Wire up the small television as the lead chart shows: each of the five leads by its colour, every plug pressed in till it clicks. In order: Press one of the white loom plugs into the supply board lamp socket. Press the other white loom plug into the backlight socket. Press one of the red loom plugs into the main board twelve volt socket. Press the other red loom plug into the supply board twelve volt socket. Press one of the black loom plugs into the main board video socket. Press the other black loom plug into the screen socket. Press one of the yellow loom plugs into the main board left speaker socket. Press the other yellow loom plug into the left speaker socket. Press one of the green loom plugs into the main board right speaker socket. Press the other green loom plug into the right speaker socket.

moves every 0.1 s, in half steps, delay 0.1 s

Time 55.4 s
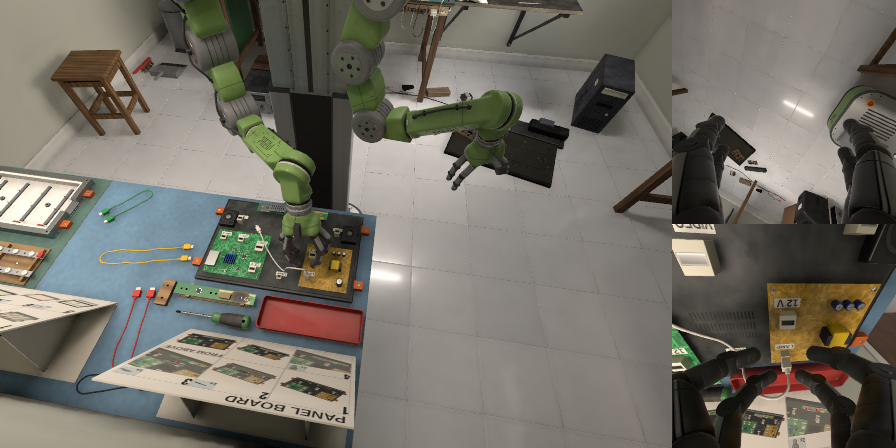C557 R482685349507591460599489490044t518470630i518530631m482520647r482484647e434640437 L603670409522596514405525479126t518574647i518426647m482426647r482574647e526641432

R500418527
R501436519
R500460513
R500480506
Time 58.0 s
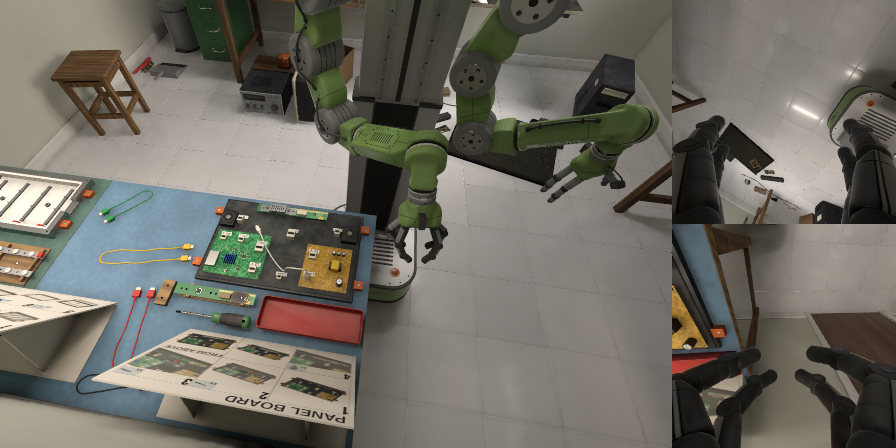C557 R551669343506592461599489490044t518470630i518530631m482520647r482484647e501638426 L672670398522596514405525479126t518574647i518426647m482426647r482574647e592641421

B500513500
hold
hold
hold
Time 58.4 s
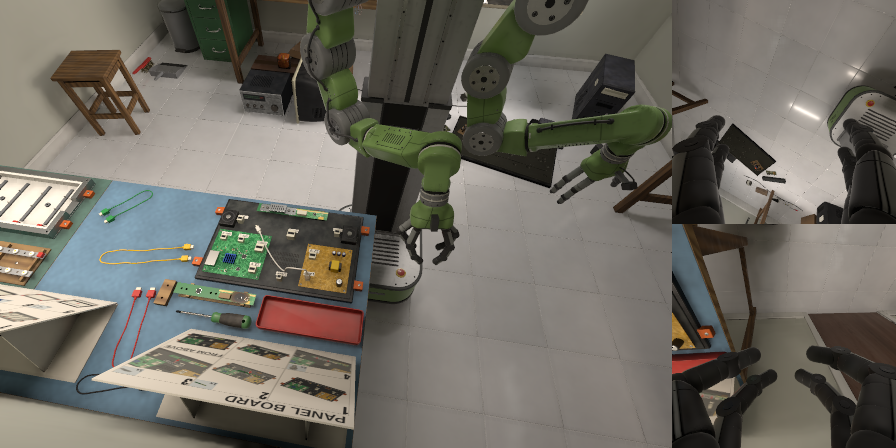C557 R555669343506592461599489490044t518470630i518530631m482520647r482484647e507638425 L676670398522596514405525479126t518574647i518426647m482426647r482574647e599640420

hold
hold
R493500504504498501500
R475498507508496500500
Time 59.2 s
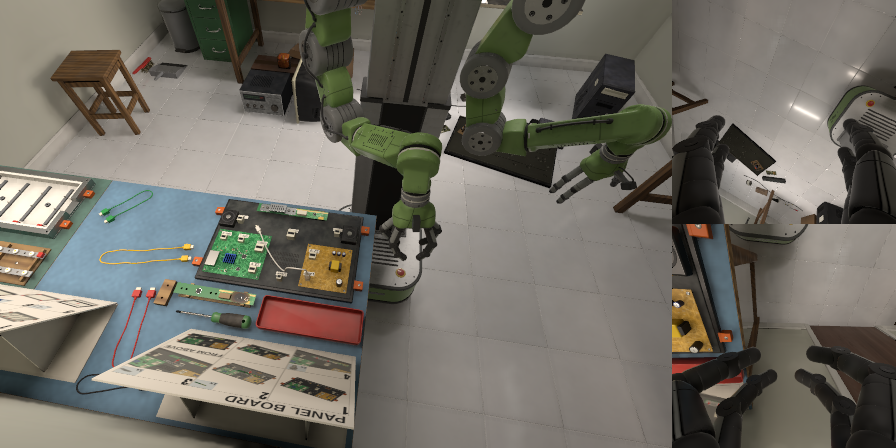C557 R544669346509596472599490496044t518470630i518530631m482520647r482484647e504638427 L676670398522596514405525479126t518574647i518426647m482426647r482574647e599641420

R383500528538480505500
R379500529540478506500
R377500528539478508500e489444482 Le500502500
R377500528539480509500
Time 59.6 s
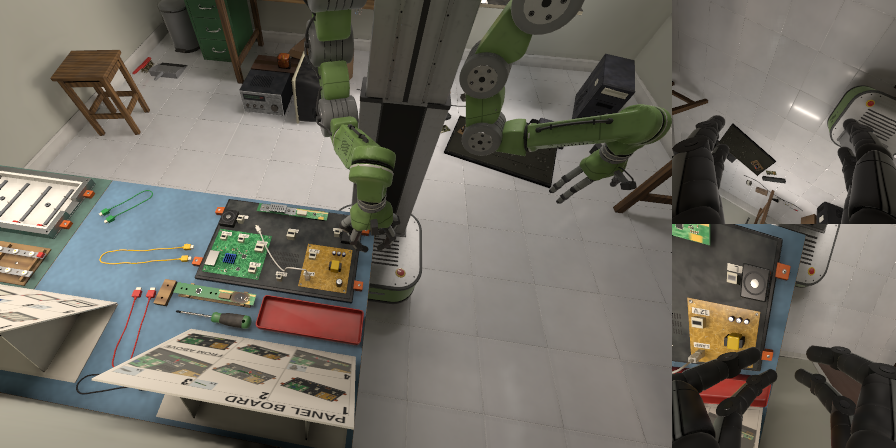C557 R519669353509600499599491509044t518470630i518530631m482520647r482484647e502633425 L676670398522596514405525479126t518574647i518426647m482426647r482574647e599641420

R381500529538480511500
R381502529536480513500
R380502531535480515500
R380502531537478515500
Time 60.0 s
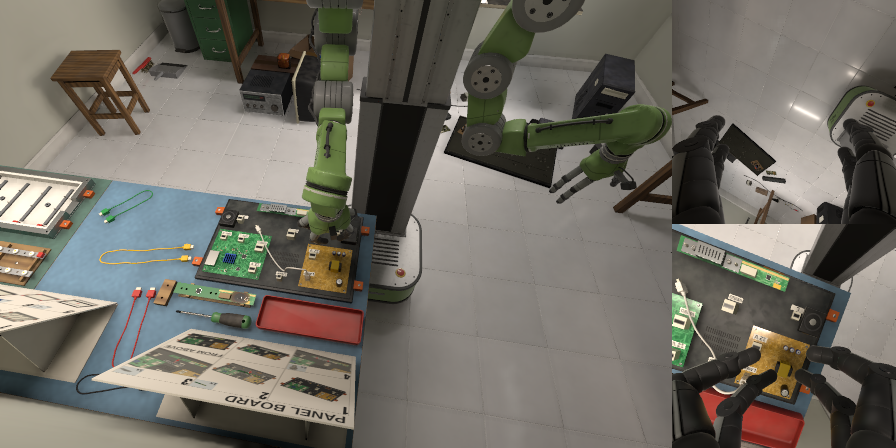C557 R494669359500596526597494522044t518470630i518530631m482520647r482484647e499619420 L676670398522596514405525479126t518574647i518426647m482426647r482574647e599641420

R383502528537478517500
R388506527537480517500
R397516524536480519500
R406524520534480520500
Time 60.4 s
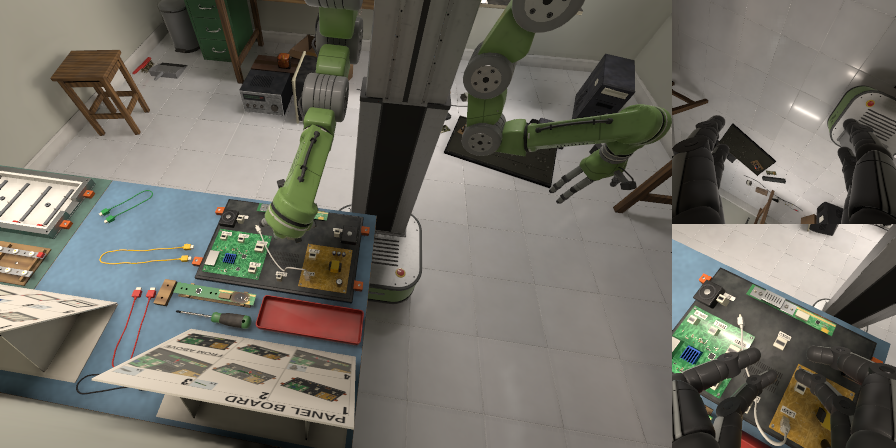C557 R470671366486585550594496534044t518470630i518530631m482520647r482484647e495609411 L676670398522596514405525479126t518574647i518426647m482426647r482574647e599641420

R422532516532480520500e487524461
R435538514529480521500e491524462
R451540510525482520500e495524469 Le499498502
R464534508520486516500
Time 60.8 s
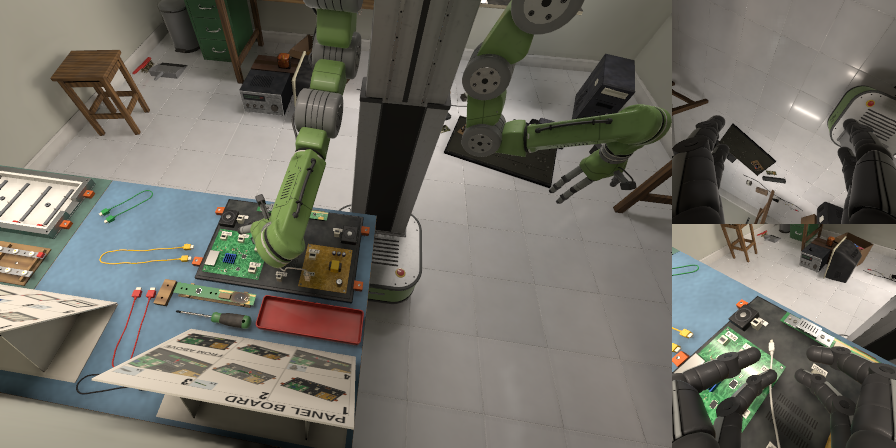C557 R453678370468569565589498546044t518470630i518530631m482520647r482484647e491613402 L676670398522596514405525479126t518574647i518426647m482426647r482574647e599641420

R475524505513490512500
R484516504506492508500
R493506502
R499502502499498502500
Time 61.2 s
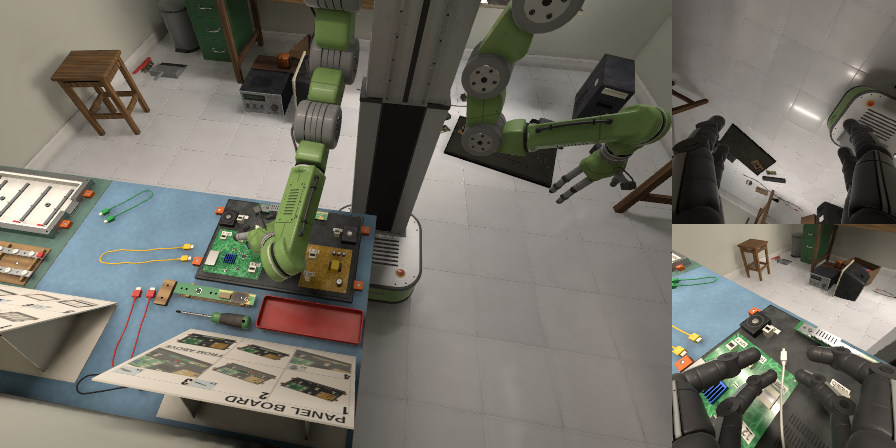C557 R448682370459560569586500551044t518470630i518530631m482520647r482484647e490617398 L676670398522596514405525479126t518574647i518426647m482426647r482574647e599641420

hold
hold
R496504507497502497500 Le507514498
R491510516491504495500
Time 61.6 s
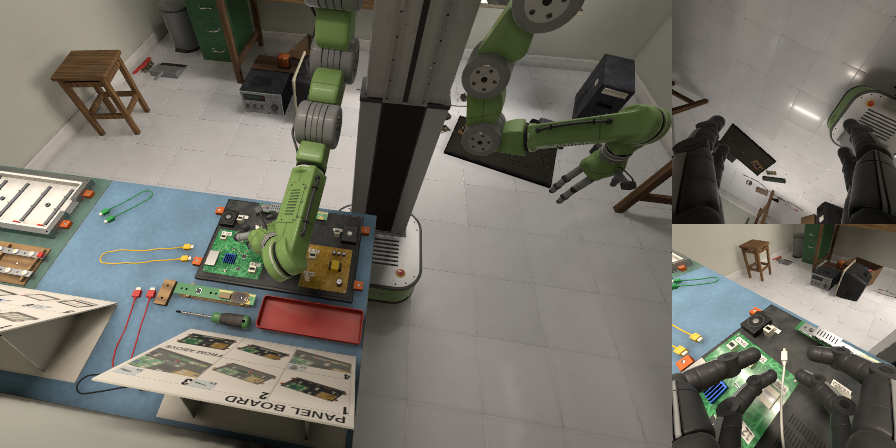C557 R449682370459560568586500551044t518470630i518530631m482520647r482484647e491618398 L676670398522596514405525479126t518574647i518426647m482426647r482574647e599641420

R483520528482510490500e492512539
R479528535473514486500e492508550
R477534541471514485500
R480534538474512488500
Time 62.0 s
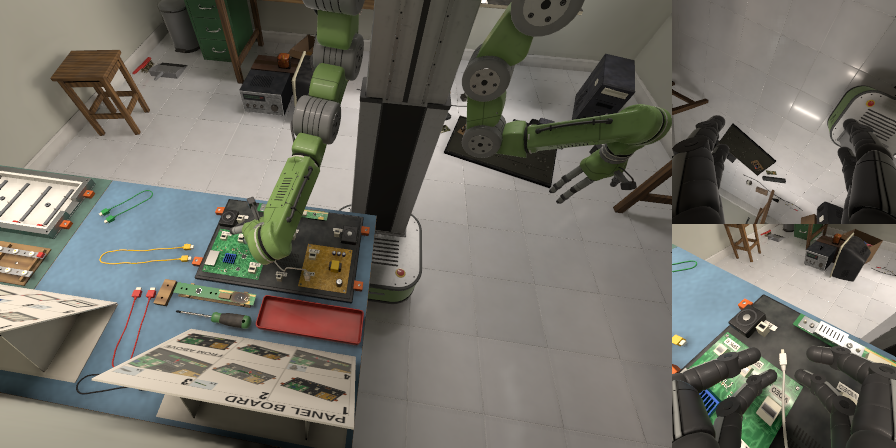C557 R445688376470573561590500544044t518470630i518530631m482520647r482484647e489620406 L676670398522596514405525479126t518574647i518426647m482426647r482574647e600642420

R485528531481510492500
R490522520491506495500
R495514511496502499500
R498508506
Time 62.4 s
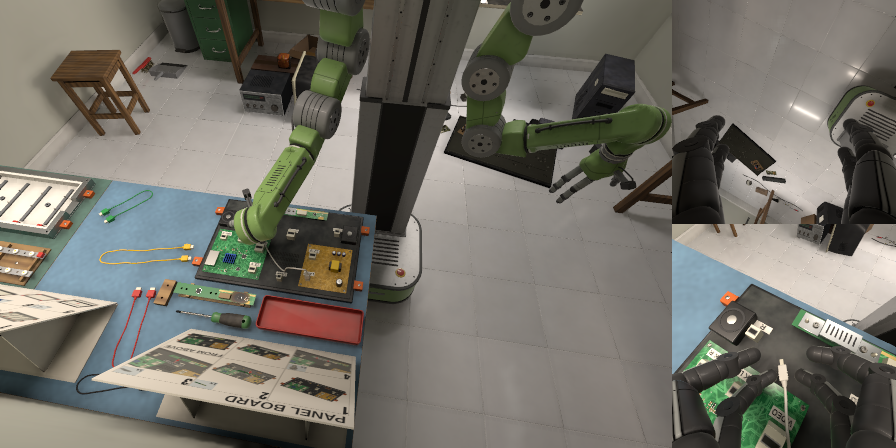C557 R443693381477581555592500539044t518470630i518530631m482520647r482484647e489624414 L676670398522596514405525479126t518574647i518426647m482426647r482574647e600642420

R499504504
hold
Rr500499500
Rr500498500
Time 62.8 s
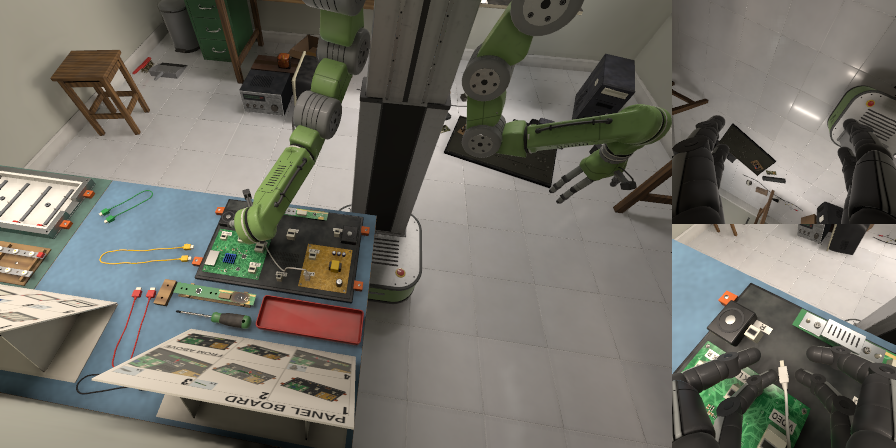C557 R442694382477581554592500539044t518470630i518530631m482520647r482485646e489624415 L676670398522596514405525479126t518574647i518426647m482426647r482574647e600642420

R499500502m500491500
Rm500481492r500499500
Rm500481492r500518492
Rm500482491
Rm500483490
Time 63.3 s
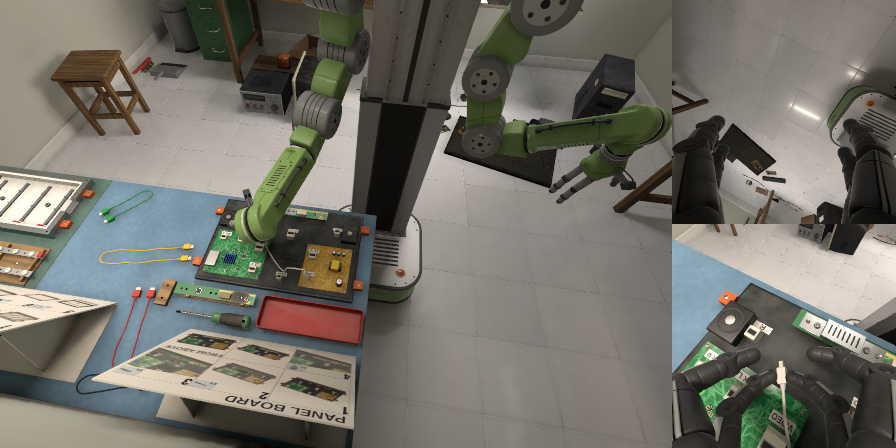C557 R442694382477581554592500539044t518470630i518530631m482508643r482485646e489624415 L676670398522596514405525479126t518574647i518426647m482426647r482574647e600642420

hold
hold
Rm500484491r500517492
hold
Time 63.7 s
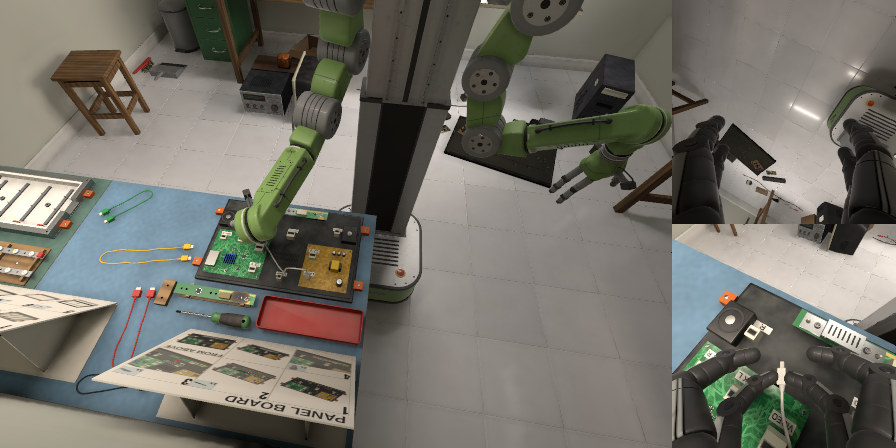C557 R442695382477581554592500539044t518470630i518530631m482507642r482486645e489624415 L676670398522596514405525479126t518574647i518426647m482426647r482574647e600642420

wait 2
Rm500511500r500495500
Rm500509499r500492500
Rm500509498r500489500
Rm500510500r500489500
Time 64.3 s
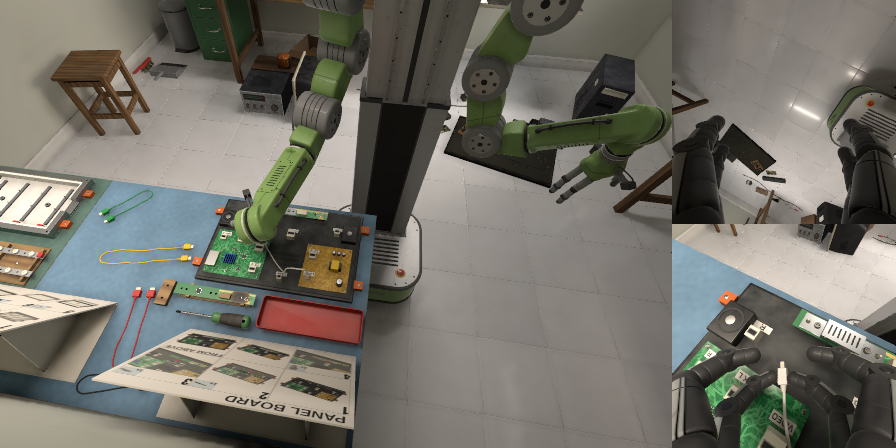C557 R442694382477581554592500539044t518470630i518530631m482511641r482485645e489624415 L676670398522596514405525479126t518574647i518426647m482426647r482574647e600642420

Rm500505502r500491501
Rm500502503r500495503
Rm500499502r500501503
Rm500498500r500507502
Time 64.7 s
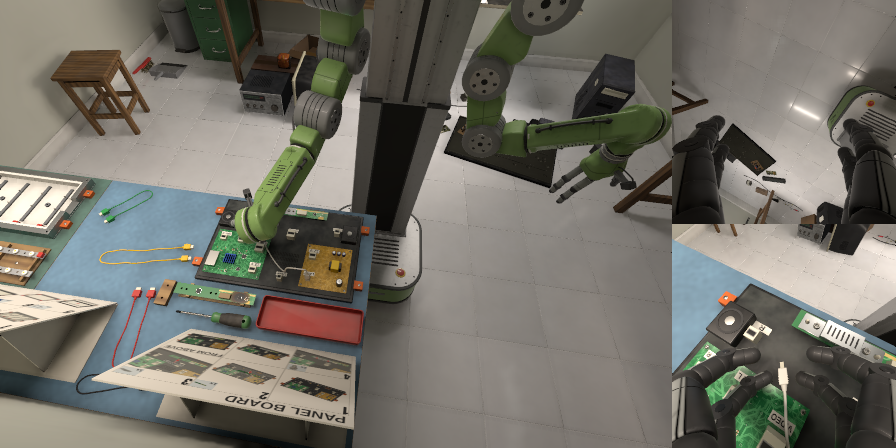C557 R443694382477581554592500539044t518470630i518530631m482520642r482479644e490624415 L676670398522596514405525479126t518574647i518426647m482426647r482574647e600642420

Rr500509502
Rm500499500r500510500
Rr500507499
Rr500501498
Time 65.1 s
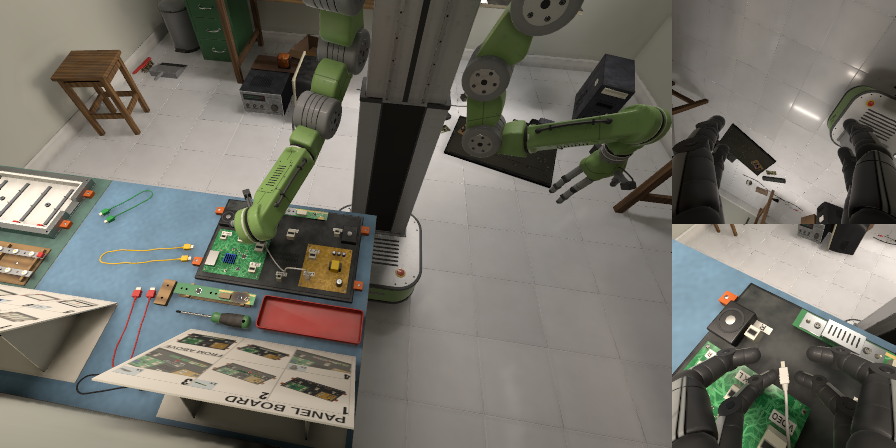C557 R442694382477581554592500539044t518470630i518530631m482519642r482485647e489624415 L676670398522596514405525479126t518574647i518426647m482426647r482574647e600642420

Rm500500501r500495499
Rm500500502r500493500
Rm500499503r500494501
hold
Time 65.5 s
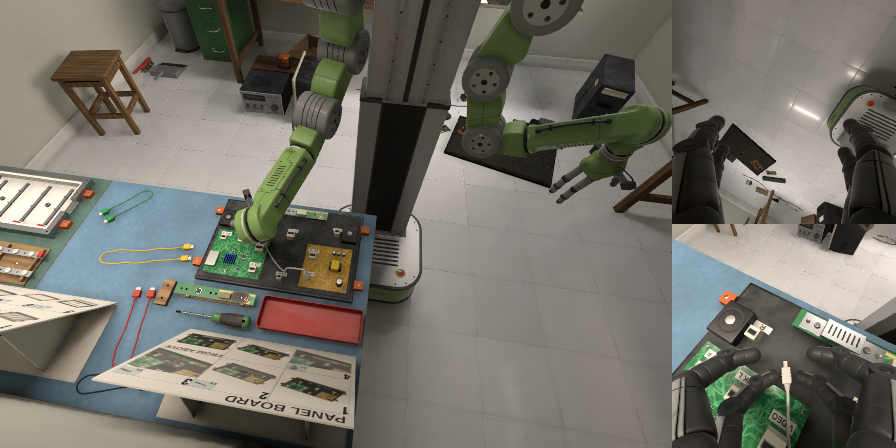C557 R442694382477581554592500539044t518470630i518530631m482519644r482486645e489624415 L676670398522596514405525479126t518574647i518426647m482426647r482574647e600642420

R501500502500496500500r500495501
R503500503501492498500r500494502
R505500504501490498500r500493502
R503500503498492499500r500493503
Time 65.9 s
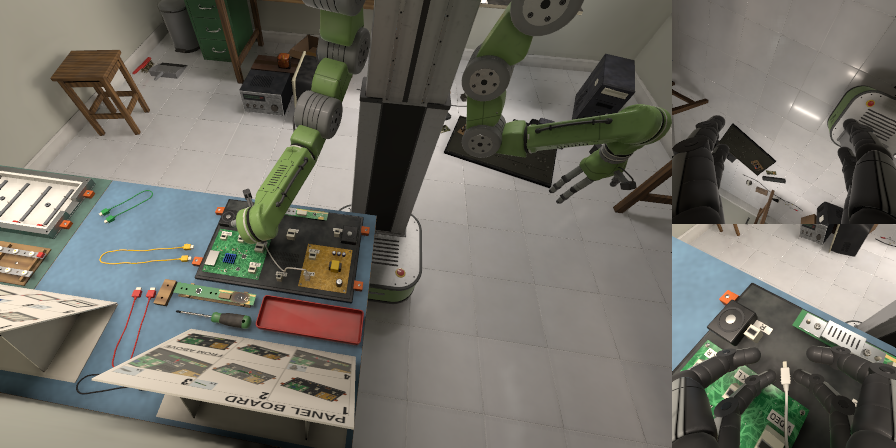C557 R443694382476581554591500541044t518470630i518530631m482518646r482482646e490625416 L676670398522596514405525479126t518574647i518426647m482426647r482574647e600642420

Rr500495502
Rr500498501
R500502500r500501500
Rr500504499
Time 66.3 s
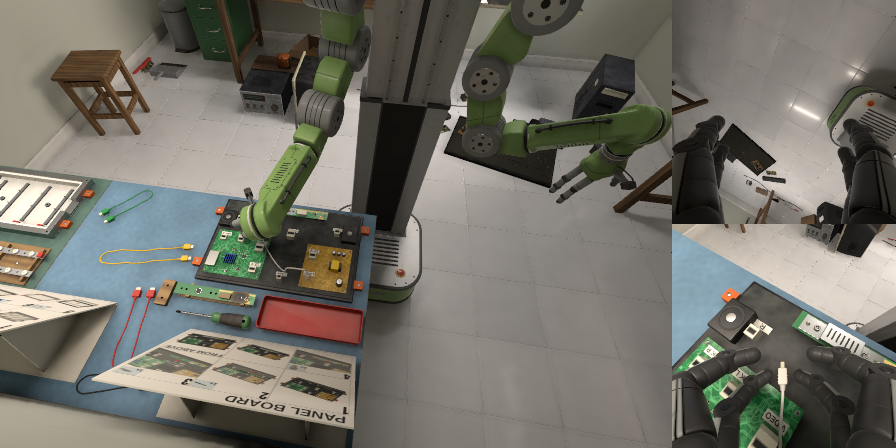C557 R443694382474581552590500545044t518470630i518530631m482518646r482479648e491625417 L676670398522596514405525479126t518574647i518426647m482426647r482574647e600642420

Rr500506497
Rr500507496
hold
Rr500499500
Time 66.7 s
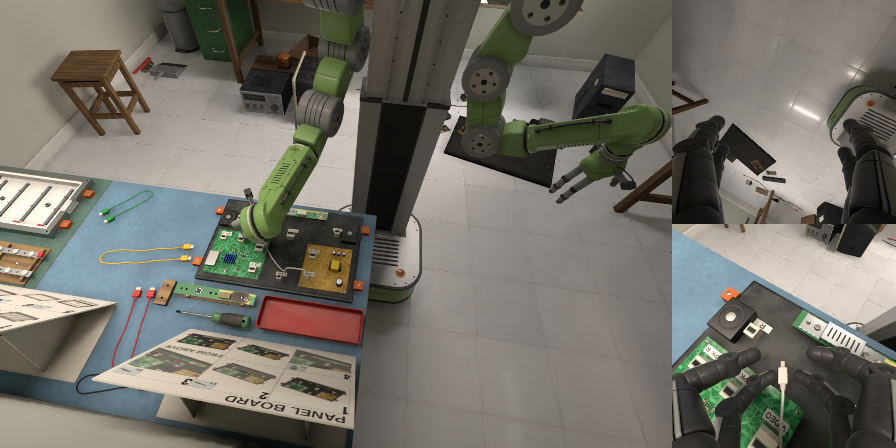C557 R443695382474581552590500544044t518470630i518530631m482518646r482485645e491625417 L676670398522596514405525479126t518574647i518426647m482426647r482574647e600642420

Rr500496502
R500498500m500500501
hold
Rr500499501
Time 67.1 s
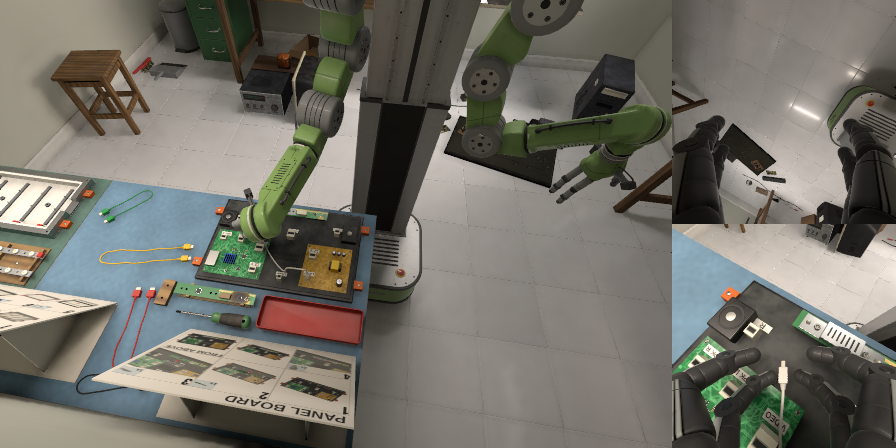C557 R443694382474581552590500545044t518470630i518530631m482518646r482483646e491625417 L676670398522596514405525479126t518574647i518426647m482426647r482574647e600642420

Rr500498501
Rm500488499
Rm500481492r500504501
Rm500481492r500519492
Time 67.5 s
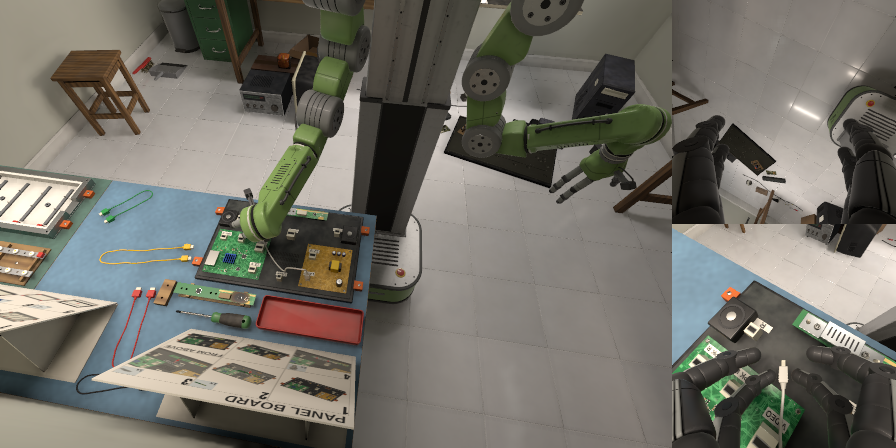C557 R443694382474581552590500545044t518470631i518530631m482513647r482483646e491625417 L676670398522596514405525479126t518574647i518426647m482426647r482574647e600642420

Rm500485492
Rm500483490
hold
hold
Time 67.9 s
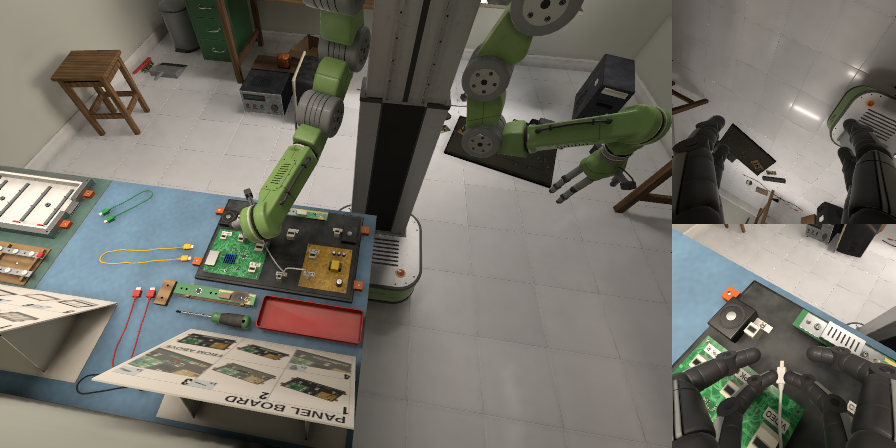C557 R443694382474581552590500545044t518470630i518530631m482506643r482485646e491625417 L676670398522596514405525479126t518574647i518426647m482426647r482574647e600642420

hold
hold
Rm500484491
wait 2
R499494504497496497500
R499488504491494495500
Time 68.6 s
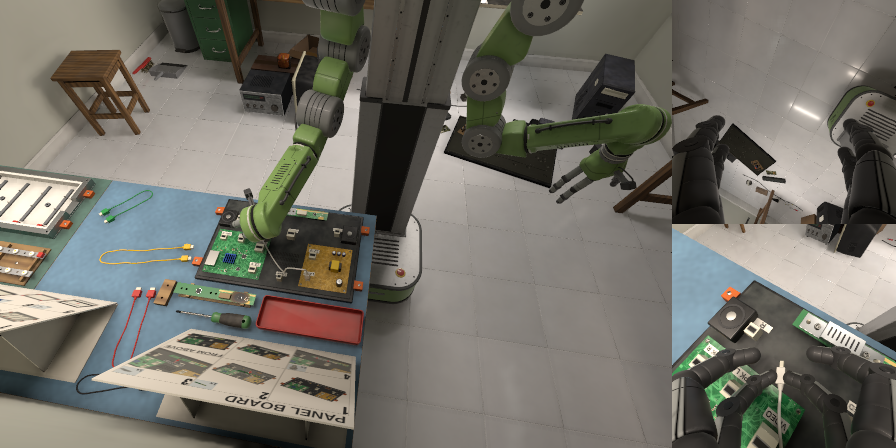C557 R443694382474581552590500545044t518470630i518530631m482506643r482485646e491625417 L676670398522596514405525479126t518574647i518426647m482426647r482574647e600642420

R499480504485490494500
R499470502480486490500
R499460496473482486500
R500450487468478482500
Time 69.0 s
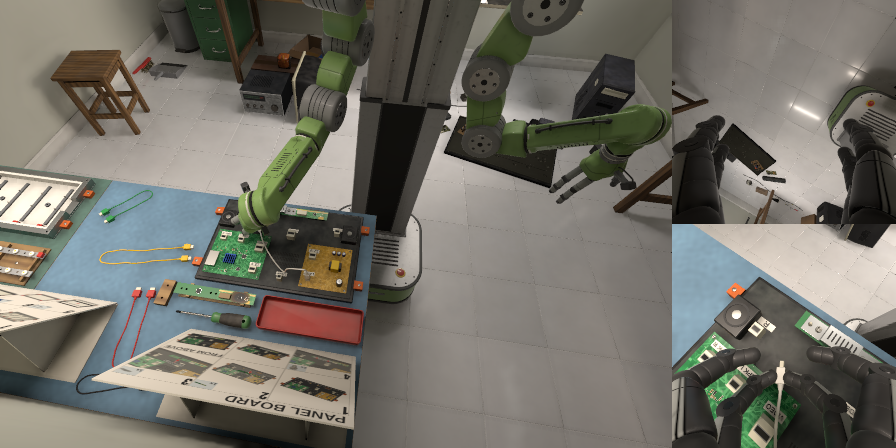C557 R443692382475586544587500550044t518470630i518530631m482506643r482485646e493625423 L676670398522596514406525479126t518574647i518426647m482426647r482574647e600642420

R502448471466476480500
R505450454466474475500
R508456438466474473500
R512462426469474472500
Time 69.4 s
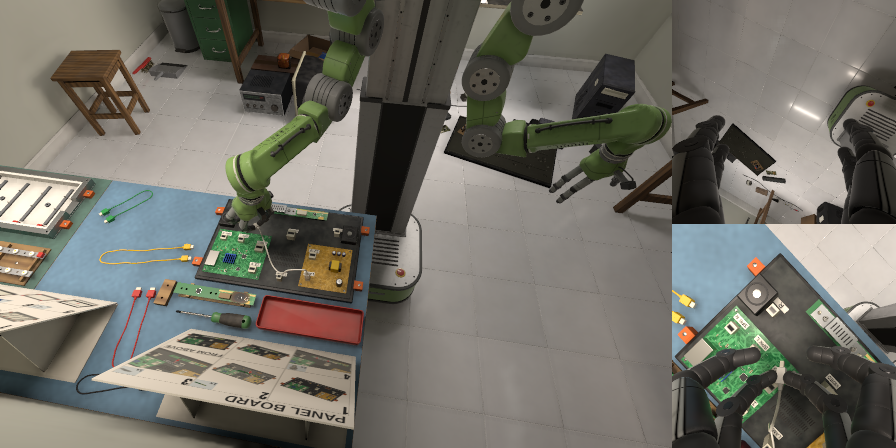C557 R444680375484597515576502565044t518470630i518530631m482506643r482485646e496622430 L676670398522596514405525479126t518574647i518426647m482426647r482574647e600642420

R516470419469474472500
R520482418469474470500
R527496424470472468500
R532510434472472467500
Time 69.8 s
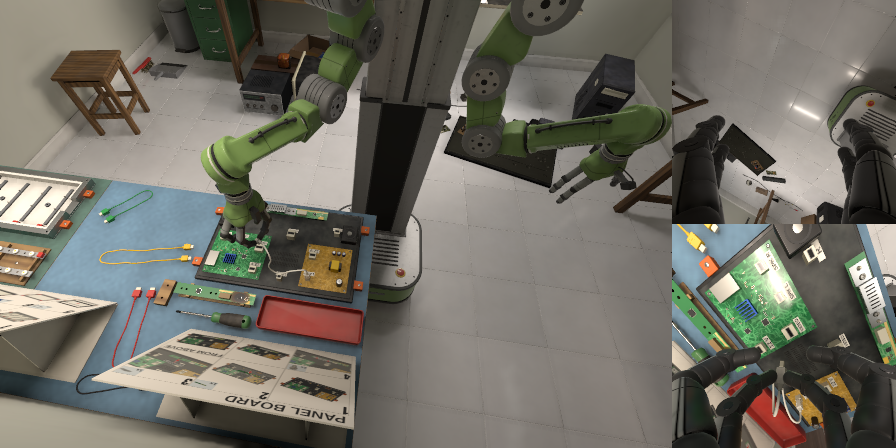C557 R447674360500600494564504576044t518470630i518530631m482506643r482485646e491620424 L676670398522596514405525479126t518574647i518426647m482426647r482574647e600642420

R536526448473474465500
R534542464475474463500
R528552477478472462500
R519554487479474465500
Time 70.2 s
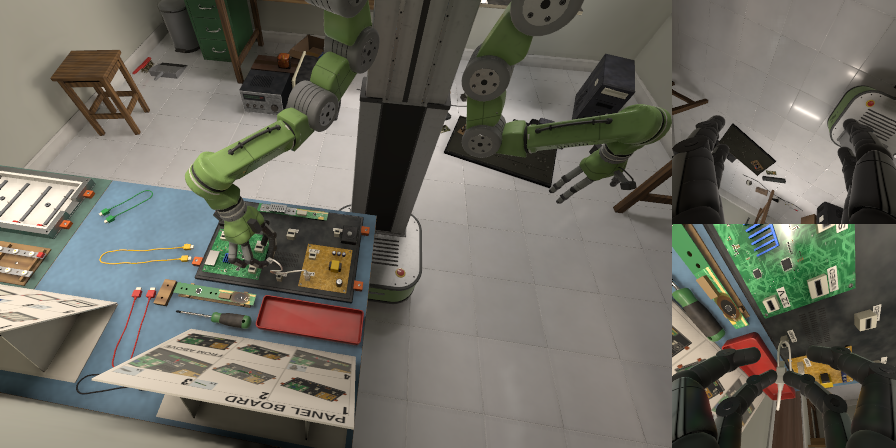C557 R455677346527594478549506587044t518470630i518530631m482506643r482485646e486622419 L676670398522596514405525479126t518574647i518426647m482426647r482574647e600642420

R511548493484478470500
R502540499488482476500
R500526500491488483500
R499516502495494488500
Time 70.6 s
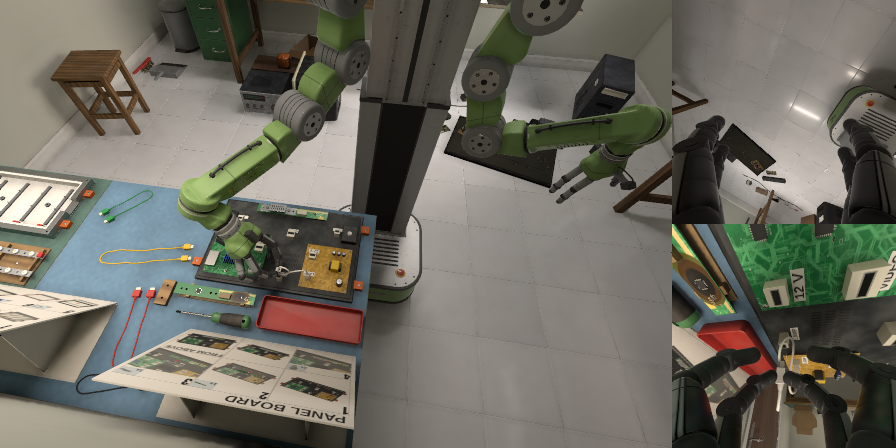C557 R459688342555579474533508594044t518470630i518530631m482506643r482485646e477624413 L676670398522596514405525479126t518574647i518426647m482426647r482574647e600642420

R501508502497498495500
hold
hold
hold
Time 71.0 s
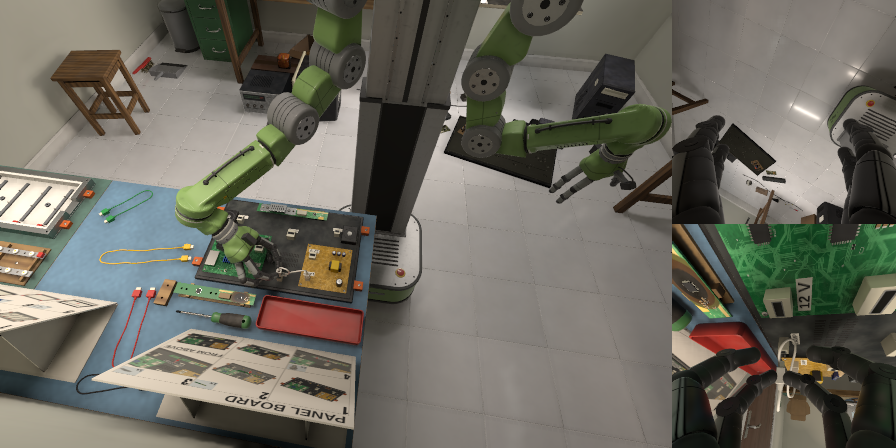C557 R459690342560575473530509595044t518470630i518530631m482506643r482485646e475624411 L676670398522596514406525479126t518574647i518426647m482426647r482574647e600642420

R499502502501500502500
R499506504503502505500
R499510504503502505500
R499512504503502505500
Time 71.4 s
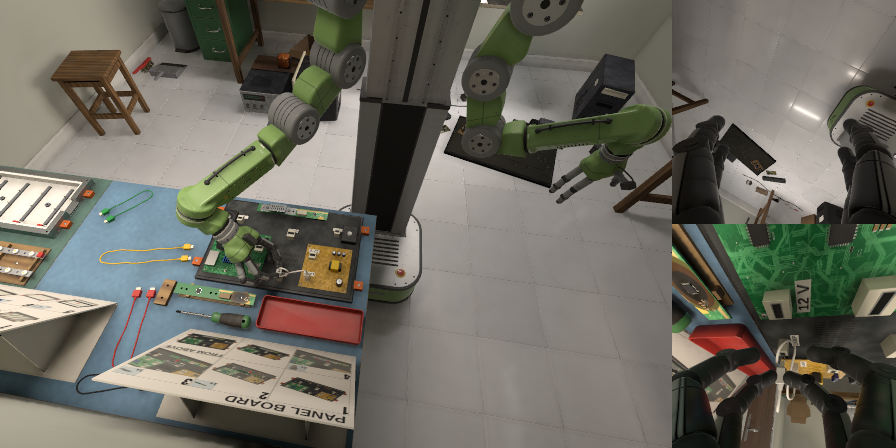C557 R459691342558577474531509595044t518470630i518530631m482506643r482485646e475624412 L676670398522596514406525479126t518574647i518426647m482426647r482574647e600642420

R499512502501502504500
R501512502
R503510503
R503510503
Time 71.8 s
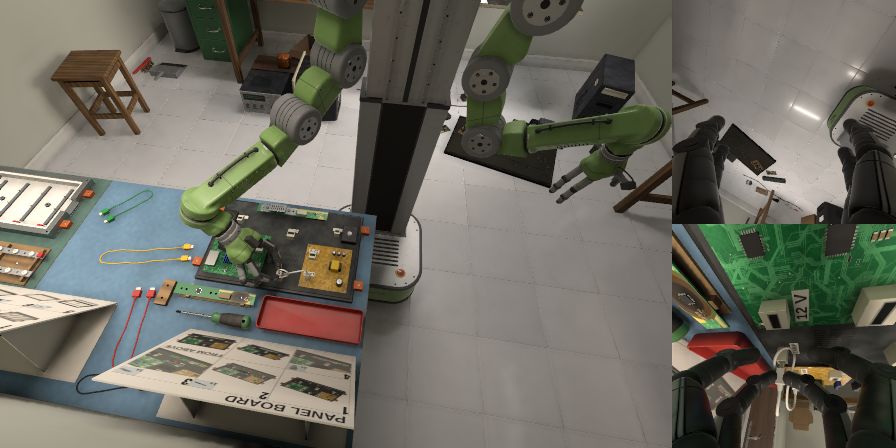C557 R459694343556579474532509594044t518470630i518530631m482505642r482484646e476625412 L676670398522596514405525479126t518574647i518426647m482426647r482574647e600642420

hold
hold
hold
R505510506
